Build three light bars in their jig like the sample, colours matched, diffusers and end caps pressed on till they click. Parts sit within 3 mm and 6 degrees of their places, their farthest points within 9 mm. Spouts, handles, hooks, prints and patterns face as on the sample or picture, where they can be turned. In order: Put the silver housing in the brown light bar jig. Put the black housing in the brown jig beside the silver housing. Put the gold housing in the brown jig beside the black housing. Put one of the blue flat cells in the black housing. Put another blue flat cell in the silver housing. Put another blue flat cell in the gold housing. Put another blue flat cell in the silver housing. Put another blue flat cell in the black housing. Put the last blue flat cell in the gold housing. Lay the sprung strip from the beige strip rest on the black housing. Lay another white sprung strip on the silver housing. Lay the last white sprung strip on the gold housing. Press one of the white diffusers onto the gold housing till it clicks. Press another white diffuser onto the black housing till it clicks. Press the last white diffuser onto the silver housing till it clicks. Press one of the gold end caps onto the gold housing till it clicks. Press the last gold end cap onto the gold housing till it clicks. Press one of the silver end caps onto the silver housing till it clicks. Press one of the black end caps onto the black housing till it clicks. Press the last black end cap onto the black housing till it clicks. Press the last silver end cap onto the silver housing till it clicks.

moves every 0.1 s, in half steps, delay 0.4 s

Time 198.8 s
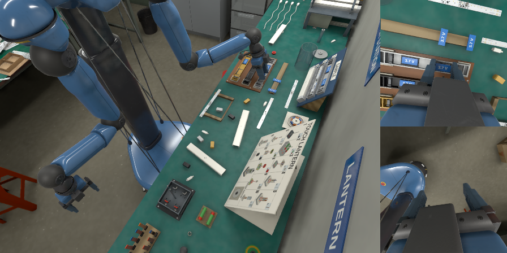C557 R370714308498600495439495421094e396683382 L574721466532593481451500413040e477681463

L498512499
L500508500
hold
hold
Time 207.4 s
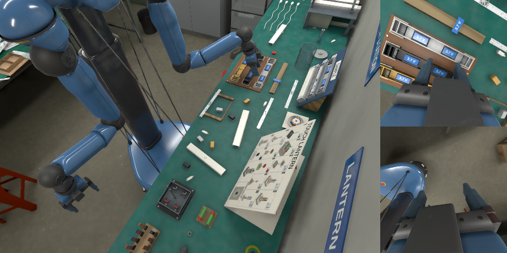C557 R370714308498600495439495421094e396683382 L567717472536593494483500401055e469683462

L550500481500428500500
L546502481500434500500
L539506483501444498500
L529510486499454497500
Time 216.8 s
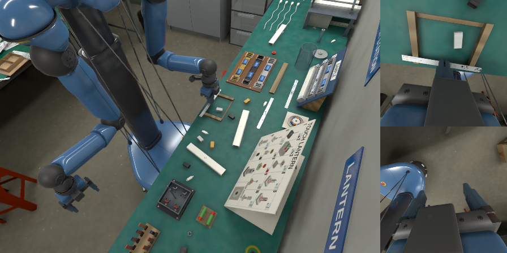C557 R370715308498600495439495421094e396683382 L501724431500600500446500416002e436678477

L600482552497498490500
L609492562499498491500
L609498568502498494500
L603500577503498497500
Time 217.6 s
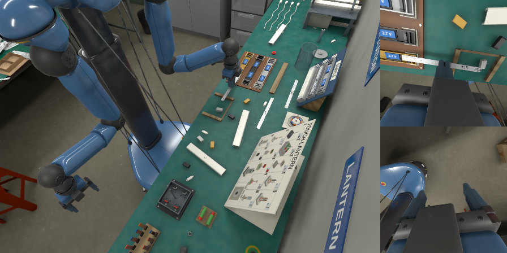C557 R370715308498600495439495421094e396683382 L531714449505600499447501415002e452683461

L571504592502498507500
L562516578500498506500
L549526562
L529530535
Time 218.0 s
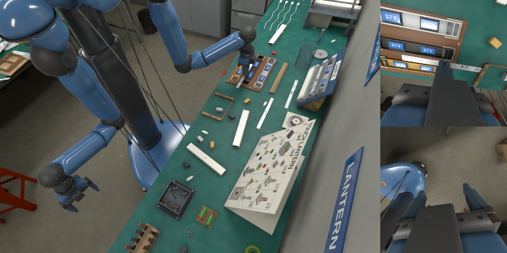C557 R370714308498600495439495421094e396683382 L550714469503600500449502414002e471682461

L510528513
L502518501
hold
hold
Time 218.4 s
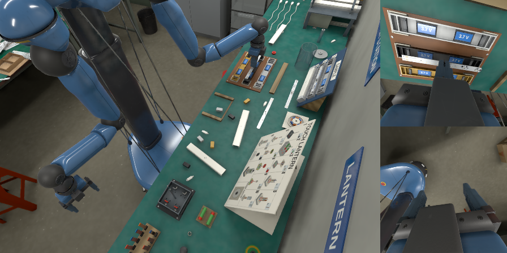C557 R370714308498600495439495421094e396683382 L563718485499600499450499413002e487679466

hold
L500504500
L500508500
L500508500
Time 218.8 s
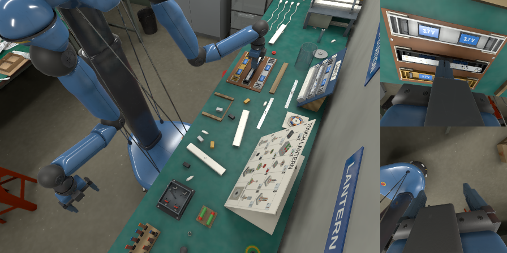C557 R370715308498600495439495421094e396683382 L563721485500600500450500413002e487678467

L500508500
L500508500
L500508500
hold
hold
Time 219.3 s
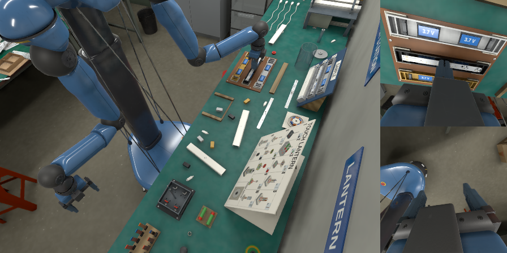C557 R370714308498600495439495421094e396683382 L563723485500600500450500413002e487679467

L500502500502500501516
hold
hold
hold
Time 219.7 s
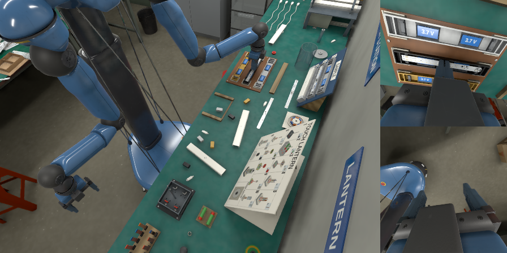C557 R370715308498600495439495421094e396683382 L563724485500600500450500413002e487679467

hold
hold
L498494499
L498484499
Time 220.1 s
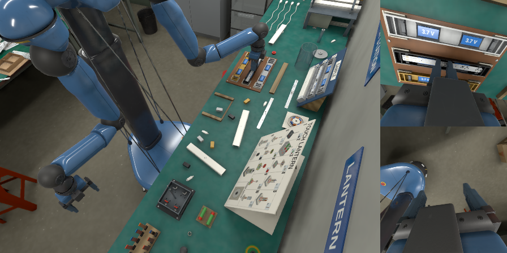C557 R370715308498600495439495421094e396683382 L563724485500600501450500413016e487679466

L500472489
L501462470
L503464443
L506476414
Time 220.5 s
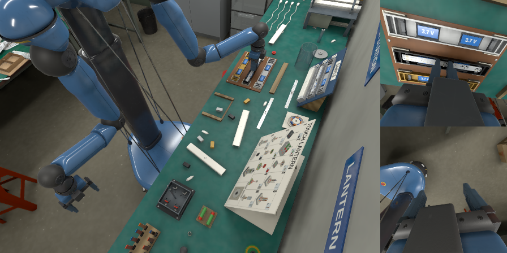C557 R370715308498600495439495421094e396683382 L563723485500600501450500413018e487679466

L507490395
L506496386
L505500384
L507500384
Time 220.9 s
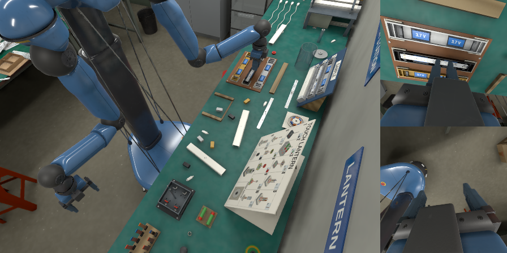C557 R370714308498600495439495421094e396683382 L564716476500600501450501413018e488678465

L507500384
L507500384
L505502388
L505506394498500499500
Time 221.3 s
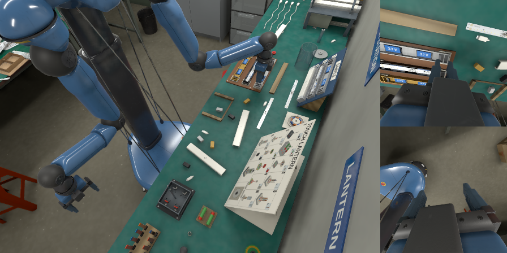C557 R370714308498600495439495421094e396683382 L565715454500600501450501413018e488678458

L506514408
L504524429
L503530454
L502530479
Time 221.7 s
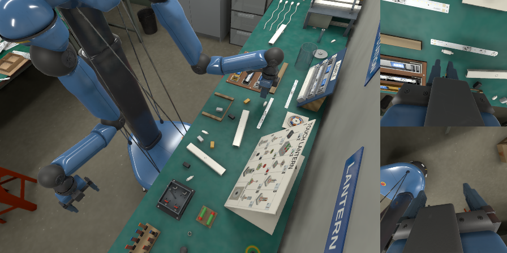C557 R370714308498600495439495421094e396683382 L566716426499600501450501413018e492676450

L500520496
hold
L500502500498500499500
hold
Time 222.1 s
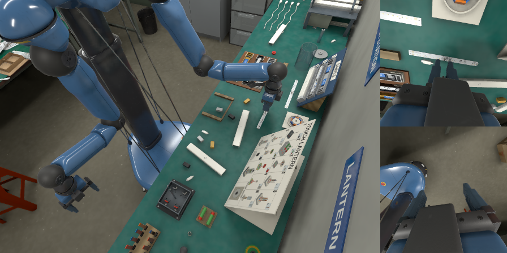C557 R370715308498600495439495421094e396683382 L567721412500600501450501413018e495674444

hold
L502508501
L500516500
L500520500
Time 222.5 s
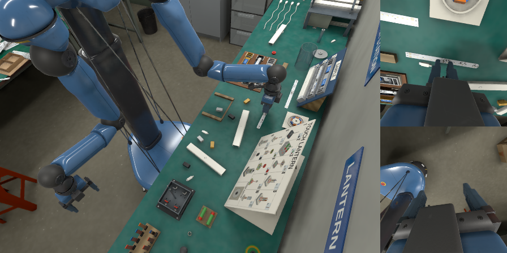C557 R370714308498600495439495421094e396683382 L567723412500600500450500413018e495674444

L500518500500500500482
L500510500
hold
hold
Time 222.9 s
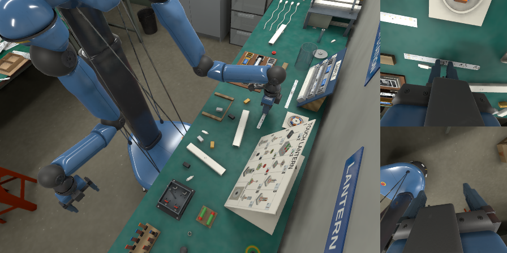C557 R370714308498600495439495421094e396683382 L567726412500600500450500413018e495675444

hold
hold
hold
L504496500
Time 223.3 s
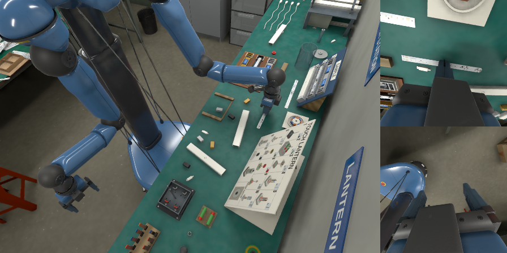C557 R370714308498600495439495421094e396683382 L567728412500600500450500413003e494675444

L508490497
L513488494
L516486493
L510480497
L503470503
L501458520
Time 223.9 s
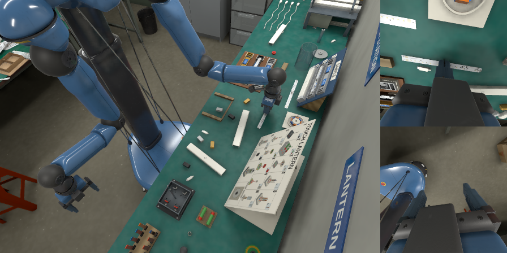C557 R370714308498600495439495421094e396683382 L568727411500600500450500413002e495674444

L504452540
L509464576
L512480606
L514492619
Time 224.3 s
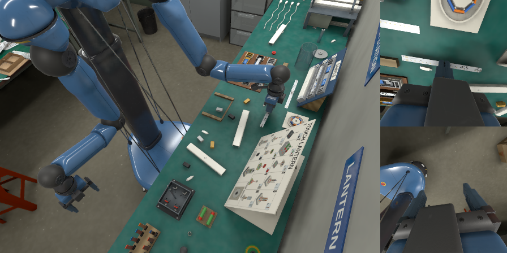C557 R370715308498600495439495421094e396683382 L570722411500600500450500413002e498673443

L514498624
L514500624
L513500621
L512500618
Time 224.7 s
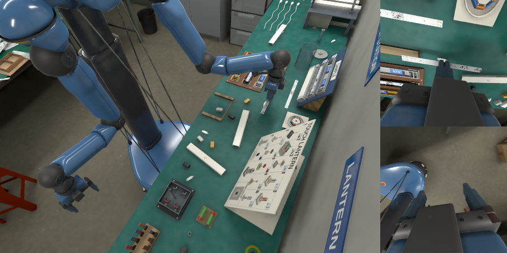C557 R370715308498600495439495421094e396683382 L572715423500600500450500413002e497674449

L514504613
L511516597
L509526575
L505530543
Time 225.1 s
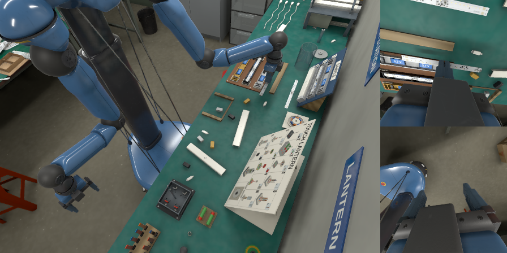C557 R370714308498600495439495421094e396683382 L575714453500600499450499413002e498675458

L502526516
L499516502
hold
hold
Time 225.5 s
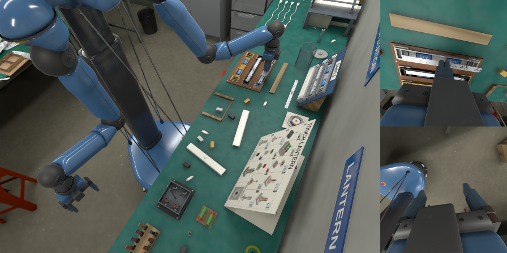C557 R370714308498600495439495421094e396683382 L577718475499600500450499413002e500674465

hold
L500504500
L501508498
L501508498
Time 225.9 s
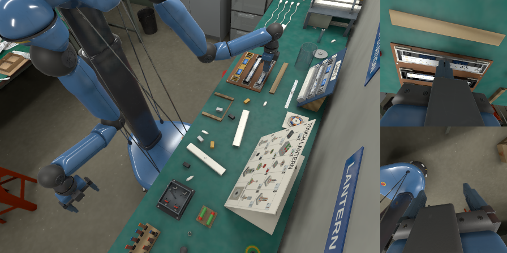C557 R370715308498600495439495421094e396683382 L578721477500600500450500413002e499674466

L500508500
L500508500
L500506500
L500504500
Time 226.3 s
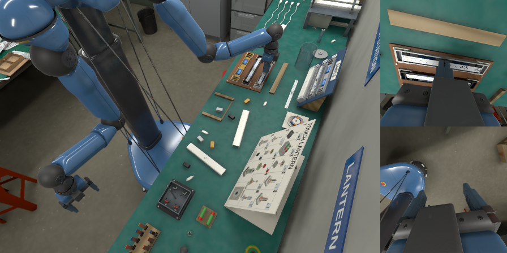C557 R370714308498600495439495421094e396683382 L578722477500600500450500413002e499674466

hold
hold
L498500499502500501516
hold
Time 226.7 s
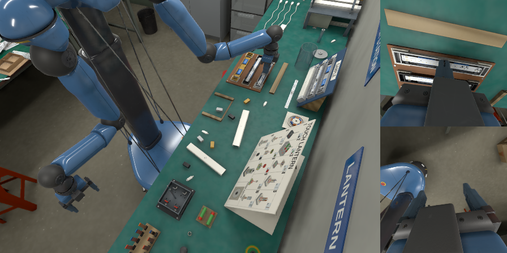C557 R370714308498600495439495421094e396683382 L578724477500600500450500413002e499674465

L500500500500500500500
hold
hold
hold
L500496500
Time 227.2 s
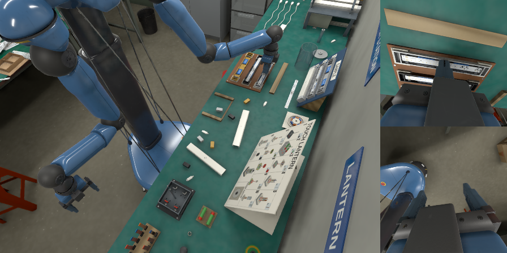C557 R370714308498600495439495421094e396683382 L578724477500600501450501413004e499674465

L500484500
L506470491
L515462478
L532466457500498500500
L550476432
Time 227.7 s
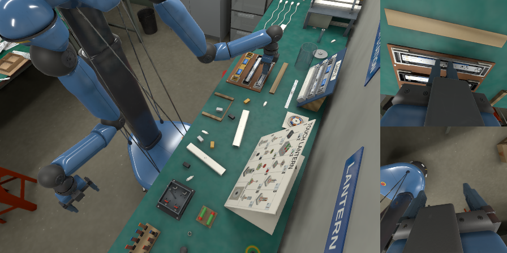C557 R370714308498600495439495421094e396683382 L578724477500600501450500413018e499674465

L560488414
L564494409500498500500
L563500411
L559504416498498499500
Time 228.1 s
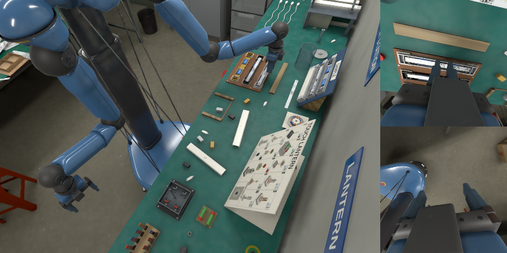C557 R370714308498600495439495421094e396683382 L581717472500600501451501413018e503672464

L552514428
L542526443
L525530463
L511528483
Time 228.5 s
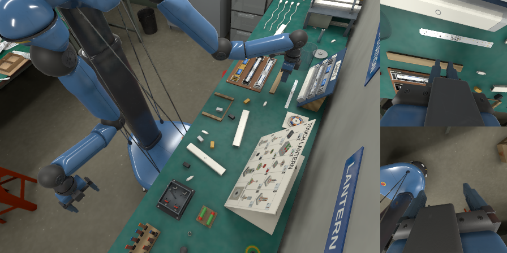C557 R370714308498600495439495421094e396683382 L595715452499600501452501412018e516664456

L503520497
hold
hold
hold
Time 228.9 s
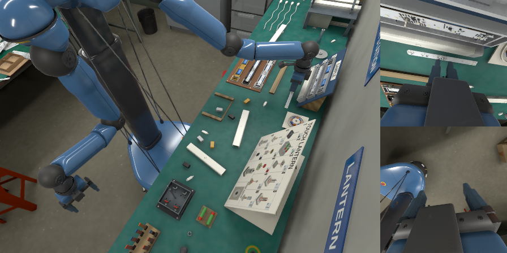C557 R370715308498600495439495421094e396683382 L604720439499600500452500412018e525654450

hold
L500510500
L500518500
L500520500
L500518500500500500482
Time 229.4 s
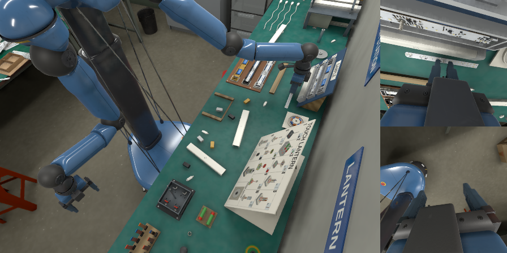C557 R370714308498600495439495421094e396683382 L604723439500600500452500412018e526654450

L500510500
L500502500
hold
hold
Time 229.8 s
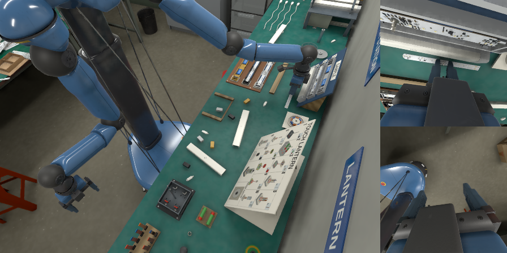C557 R370714308498600495439495421094e396683382 L604726439500600500452500412018e527653450

hold
L500498500
L500486500
L499474502500498500500
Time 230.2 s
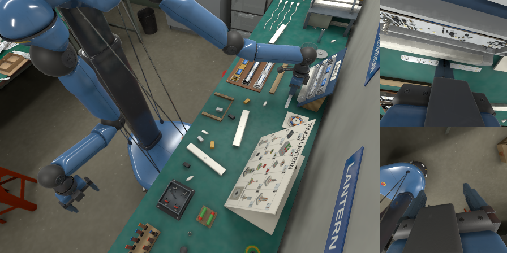C557 R370714308498600495439495421094e396683382 L604728439500600500452500412003e527652450

L496458505500492500500
L487448510500482500500
L476454523500462500500
L465468536500442500500
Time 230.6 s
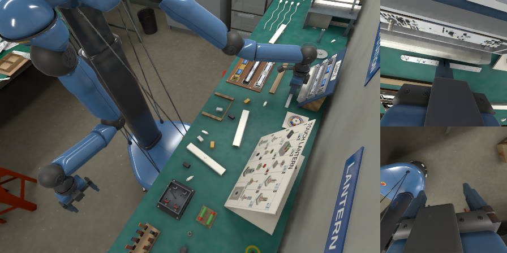C557 R370714308498600495439495421094e396683382 L604726439500600500452500412002e527653450

L454482546500426500500
L447492552499418502500
L447498554499414502500
L447500552500412500500
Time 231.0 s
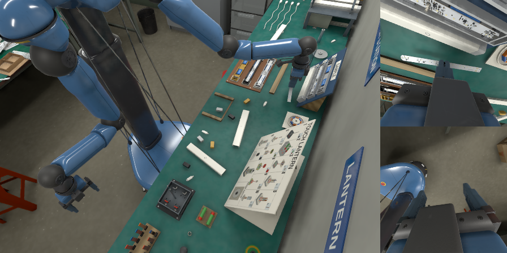C557 R370715308498600495439495421094e396683382 L602717441500600500467500406002e522658452

L447500552500414500500
L445500552499414502500
L445500552499414502500
L447500552502412501500
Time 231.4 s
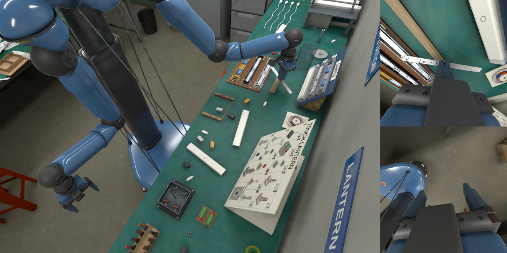C557 R370714308498600495439495421094e396683382 L591714452500600500527500404002e512667457

L447500552502412501500
L447500552499414502500
L447500552499414502500
L447502552500414500500
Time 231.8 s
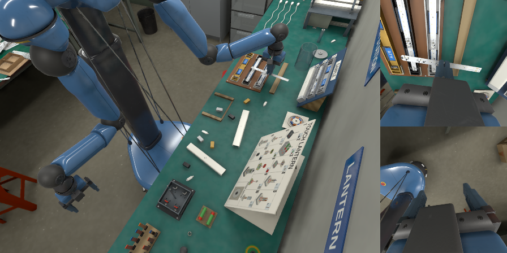C557 R370714308498600495439495421094e396683382 L577714465500600499585499447002e501673461

L448502551500416500500
L451502549502418501500
L454504546502422501500
L455508543500428500500
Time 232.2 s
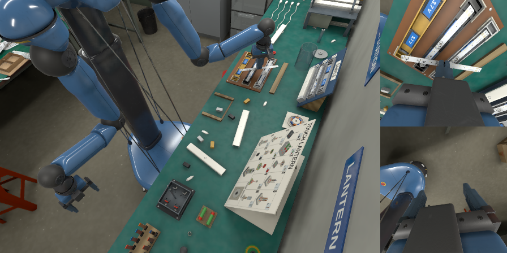C557 R370714308498600495439495421094e396683382 L566714477500600499599500511002e491677465

L462516537500438500500
L471522531500450500500
L482526519500470500500
L493524508502488501500
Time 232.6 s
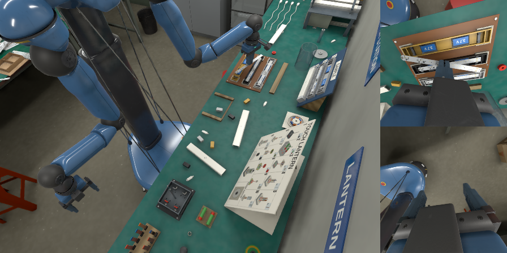C557 R370714308498600495439495421094e396683382 L555715488501600500575500567002e482680466

L497516501502496501500
hold
hold
hold
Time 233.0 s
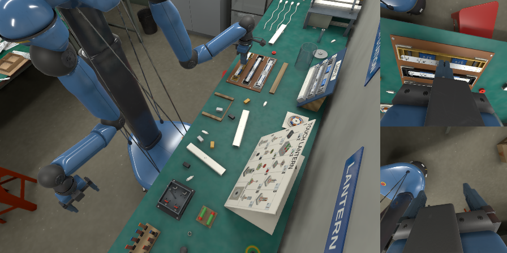C557 R370714308498600495439495421094e396683382 L549719493501600499551500586002e477681466

hold
L500504500
L500508500
L500510500
L500508500
L500508500
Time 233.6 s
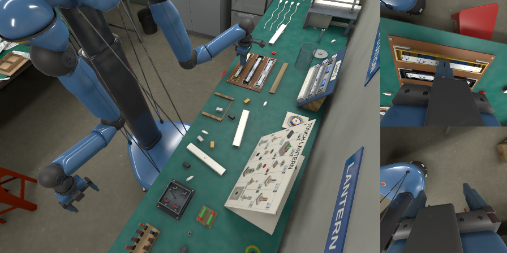C557 R370714308498600495439495421094e396683382 L549721493500600500549500587002e476681466

L500506500
L500504500
hold
hold
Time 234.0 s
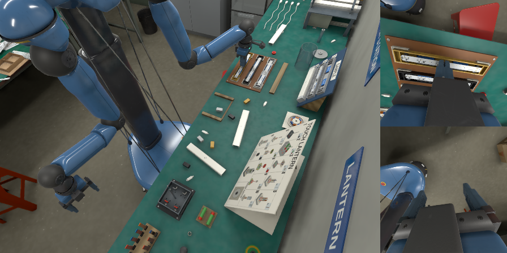C557 R370714308498600495439495421094e396683382 L549723493500600500549500587002e476681466

L500502500500502500516
hold
hold
hold
hold
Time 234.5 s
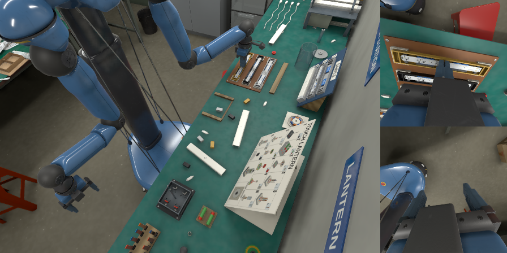C557 R370715308498600495439495421094e396683382 L549724493500600500550500587002e476681466

hold
L499494497
L499482497
L496468488498508499529
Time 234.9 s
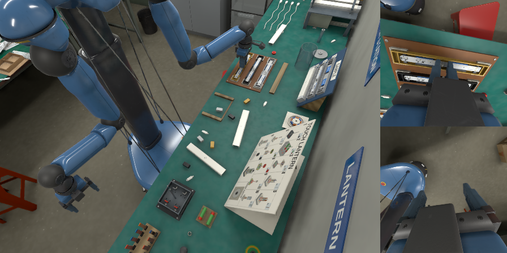C557 R370714308498600495439495421094e396683382 L549724493501600500550499586018e476681466

L485460466498524499500
L474466436501544498500
L463480408502562494500
L457492391502574494500
